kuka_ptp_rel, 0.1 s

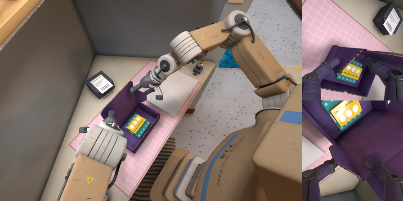R joints 117 22 -97 97 -68 0 113, 510 -101 176, 45 26 -86, 45 76 47, 44, tips 0 -32 147, 0 29 147. L joints 116 19 -94 96 -70 -2 -66, 508 84 176, 45 -26 -85, 46 -75 47, 45, tips 0 30 146, 0 -32 147. Torso joints 423. Base. Camera 256 164 730, 29 -42 -86, -82 -57 0

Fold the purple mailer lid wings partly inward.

R: PTP_REL {A1 -0.34, A2 -0.36, A3 0.41, A4 -0.05, A5 0.51, A6 -0.57, A7 0.46}
R: GRIP(42.2)
L: PTP_REL {A1 -0.28, A2 -0.45, A3 0.30, A4 0.13, A5 0.52, A6 -0.71, A7 0.65}
L: GRIP(42.0)
